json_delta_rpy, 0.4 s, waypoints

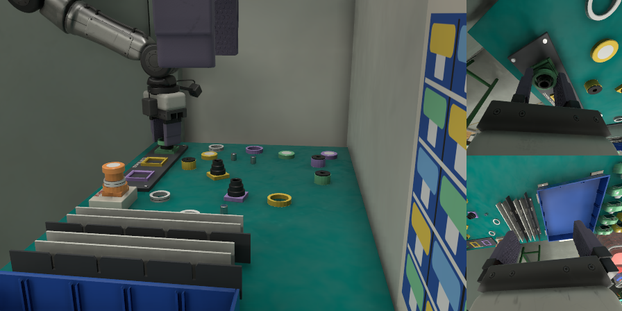R 385 -229 280, 0 0 -100, 0 -100 0, 94. L 156 390 40, 0 0 -100, 76 -65 0, 39. Base. Camera 467 -595 302, -15 95 -29, 99 16 -1

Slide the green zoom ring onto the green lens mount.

{"right": {"position": {"x": 0.1, "y": -0.2, "z": 0.1}}, "left": {"position": {"x": 0.2, "y": -0.4, "z": -9.8}, "rotation": {"roll": 0.0, "pitch": 0.1, "yaw": 0.0}, "grip": 0.32}, "base": {"forward": -0.1, "left": 0.0, "turn_left": 0.0}}
